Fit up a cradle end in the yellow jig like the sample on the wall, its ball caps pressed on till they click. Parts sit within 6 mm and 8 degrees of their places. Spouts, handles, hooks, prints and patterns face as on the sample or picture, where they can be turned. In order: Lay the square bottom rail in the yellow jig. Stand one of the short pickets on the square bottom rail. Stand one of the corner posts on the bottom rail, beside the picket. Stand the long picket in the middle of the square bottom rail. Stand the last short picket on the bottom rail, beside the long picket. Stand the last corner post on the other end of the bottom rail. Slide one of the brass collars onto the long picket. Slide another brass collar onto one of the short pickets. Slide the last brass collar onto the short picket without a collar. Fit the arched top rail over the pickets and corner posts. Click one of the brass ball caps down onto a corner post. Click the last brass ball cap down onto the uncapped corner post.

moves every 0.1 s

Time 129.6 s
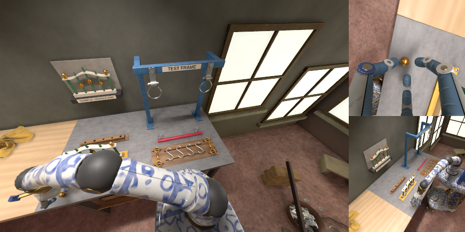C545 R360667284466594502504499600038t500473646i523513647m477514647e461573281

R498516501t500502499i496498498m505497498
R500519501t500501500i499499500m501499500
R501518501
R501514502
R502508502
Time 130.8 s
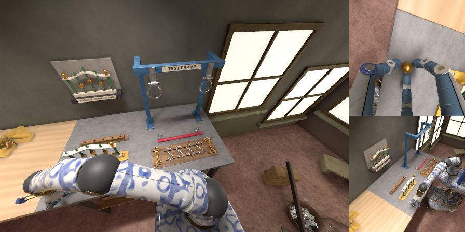C545 R359675283466594502504499600027t500478646i518511647m482510647e458579281

Rt500504500i496497500m505497500
Rt500504500i496497500m505497500
Rt500504501i495497500m505497500
Rt500501500i498499499m502499499
Rt500503498i494497497m506497496
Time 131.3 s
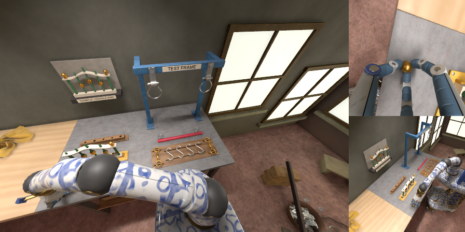C545 R359675283466594502504499600020t500481647i516509648m485508648e458579281

Rt500506496i490495494m510494494
R503500502t500507496i489494494m511494494
R503491502499501500500t500507497i490495495
R502479504499502500500
R502465511500505500500
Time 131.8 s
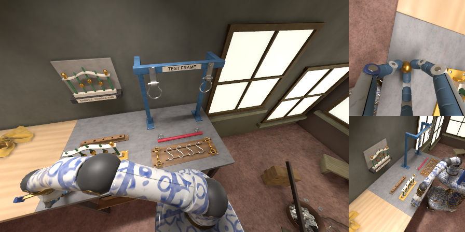C545 R360671284466594502505500600018t500482646i515508646m486507647e459577281

R502456518500508499500
R503452526500511499500t500508497i489494495m512494494
R503454533499514499500
R503458538500515500500
R503461542500516500500
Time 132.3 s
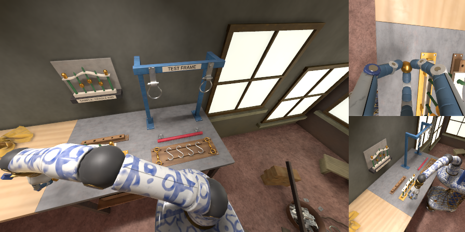C545 R360647297468594508525500597017t500482646i515508647m486508647e463570283

R504465545500516500500
R505469547500516500500
R505477545500515500500
R505488540501512500500
R505503527501508501500
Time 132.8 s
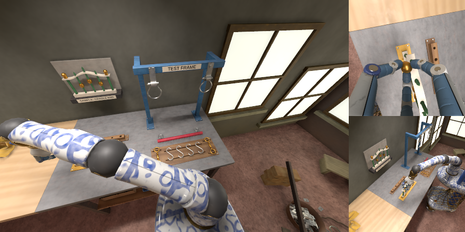C545 R360633320472594517550500587017t500482646i515508647m486508647e461576291

R505512515500504501500
R506511506
hold
hold
hold
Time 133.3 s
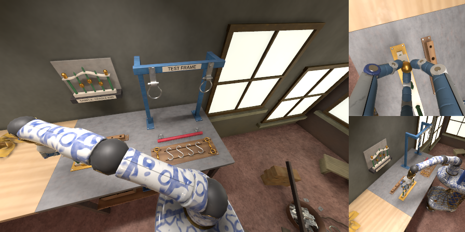C545 R360636323472594518553500585017t500482646i515508647m486508647e460578292

hold
hold
R504505500i488495494m511493494
R503508499
R504511499
R505511501
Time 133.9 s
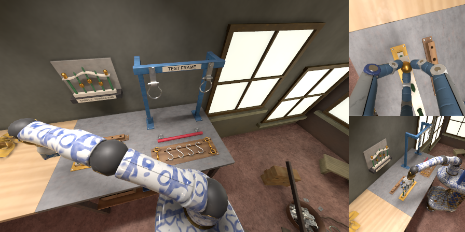C545 R360638323472594518553500585017t500482646i514508646m486507647e460578292

R506508501
hold
R505502501
hold
hold
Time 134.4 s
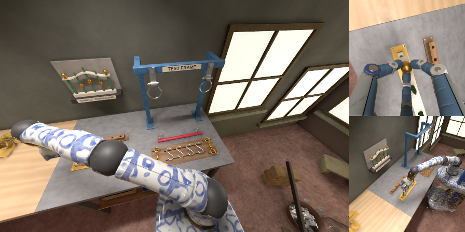C545 R360639323472594518553500585017t500482646i514508646m486507647e460578292

R505504501t500511495i485492492m515492492
R505506501t500521488i474486482m526485482
R505508501t500530480i464480469m536479469
R504509501i464480468m536479468
hold
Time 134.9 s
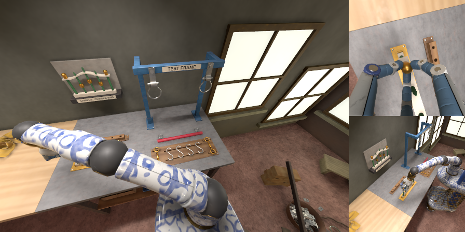C545 R359640323471594518553500585015t500484645i514508646m487507646e460578292

R505508502t500528482
hold
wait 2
R504510501
R504511501
hold
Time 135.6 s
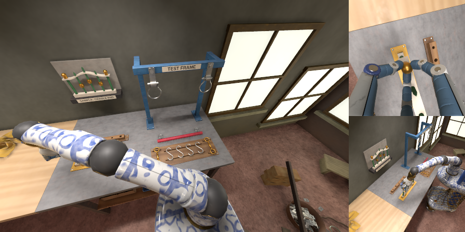C545 R359640323471594518553500585015t500484645i514508646m488508646e460578292

hold
R504512502
R505514502
hold
hold
hold
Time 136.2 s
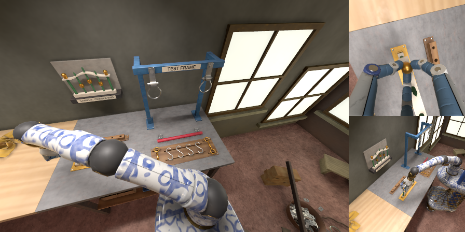C545 R359640323470594518553500585015t500484645i514508646m488508646e460577292

R504507502t500523486i469482476m531482475
R504500502t500519490i474485482m526484481
R505497502t500516492i477487485m523486484
R506494502t500514494i480489488m521488487
Rt500512495i484491491m518490490
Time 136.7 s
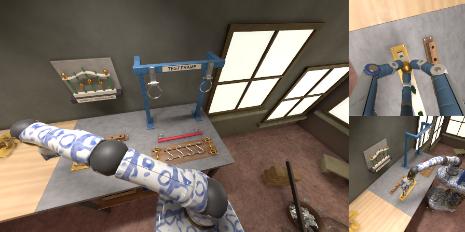C545 R360638323471594518553500585016t500483646i514508646m487507646e460578292

R505498501m518490489
Rt500512494m517491489
Rt500511495i485492492m517491490
Ri486492492m516492491
R506502501t500510495
R506504501
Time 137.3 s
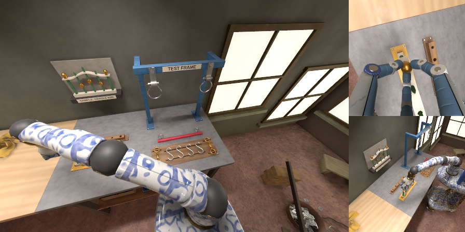C545 R360639323472594518553500585017t500482646i514508646m486507647e460578292

R506506501m515492491
R505506501t500508497i490494495m512494494
Rt500503499i496498498m504498498
Rt500499500i501500500m499500500
Rt500499500i501501500m499501500
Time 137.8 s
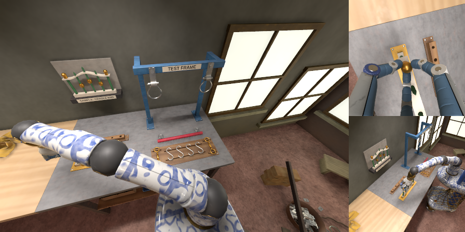C545 R360640323471594518553500585020t500481646i516509647m485508647e460578292

Rt500498500i501501500m499501500
Rt500498500i502501500m498501500
Rt500496500i503501500m497501500
Rt500497500
Rt500499500i502501500m497502500
hold
R505500501t500499501i502502500m497503500
R505493501t500492501i507505500m493505500
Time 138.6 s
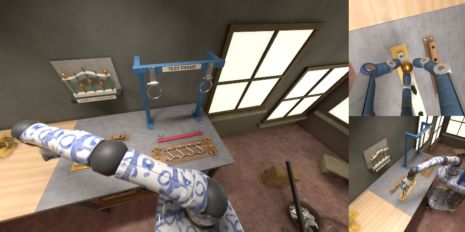C545 R360639323472594518553500585030t500477647i520511647m480512647e460578292

R507484499t500487501i512507500m488507500
R512473490t500483500i515509500m485508500
R518467480t500484500i515508500m485508500
R524468470t500489499m490506499
R526474464500501500500
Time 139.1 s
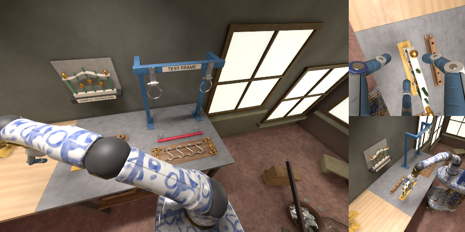C545 R366625313471594518553500585071t500456647i538521647m462522647e466567287

R526481461
R525487463500500500500i501501500
R520498474
R512507486
R505509495
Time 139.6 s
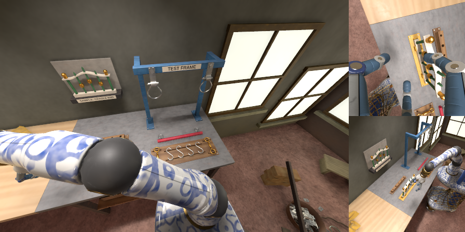C545 R374622298471594519553500585074t500455646i539522647m461523646e477553277

hold
hold
R502501502
hold
hold
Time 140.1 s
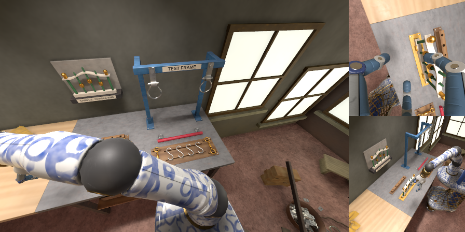C545 R374622298471594518553500585074t500455646i539522647m461523646e477553277

hold
hold
hold
hold
hold
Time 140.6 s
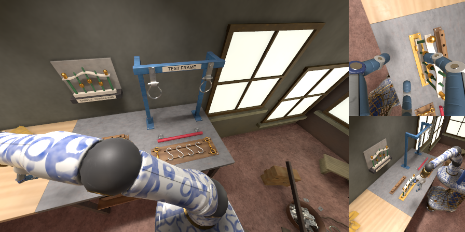C545 R374622298471594518553500585074t500455646i539522647m461523646e477553277

done
